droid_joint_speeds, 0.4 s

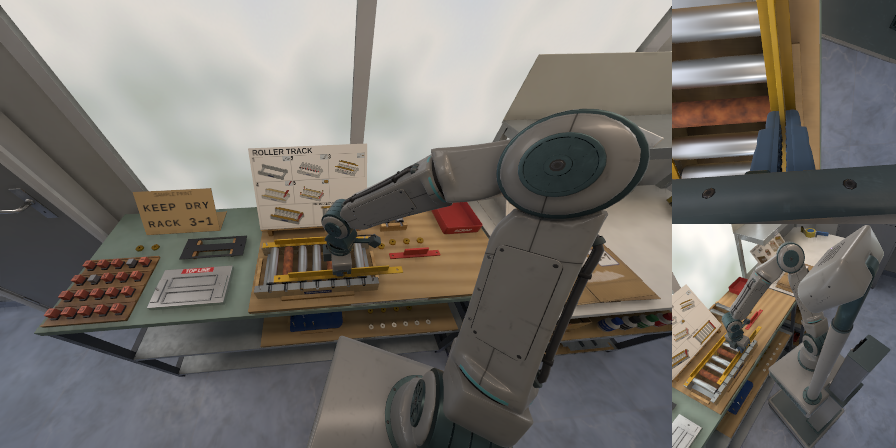R joints 6 28 61 127 -36 44 -33, 328 270 146, 0 0 -100, -92 -39 0, 3. Torso joints 583. Base. Head 18 48. Camera -1 174 733, 64 21 -74, 31 -95 0

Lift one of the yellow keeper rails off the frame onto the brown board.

[0.93, -0.12, 0.12, 0.18, 0.05, -0.09, -0.79, 1.00, 0.000, 0.000, 0.000, 0.000, 0.00, 0.00]
